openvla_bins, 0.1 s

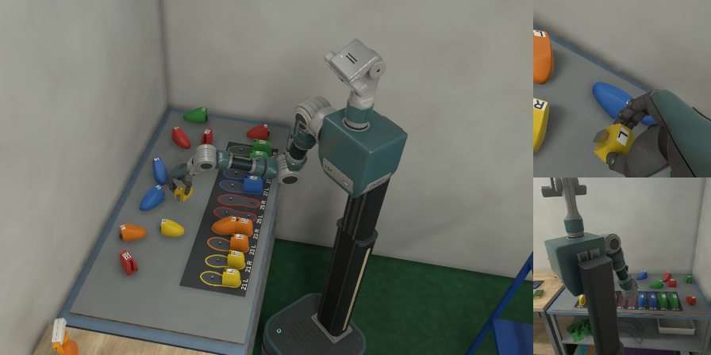R -326 49 1961, -7 73 68, -92 -30 23, 32, tips 15 23 124, 24 68 125, 6 70 125, -9 40 60, -21 40 54. Base. Camera 1519, 7 -73 -68

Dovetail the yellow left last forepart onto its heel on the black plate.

133 132 118 129 119 119 45 128 128 128 128 128 128 128 128 128 128 128 127 128 128 127 128 128 128
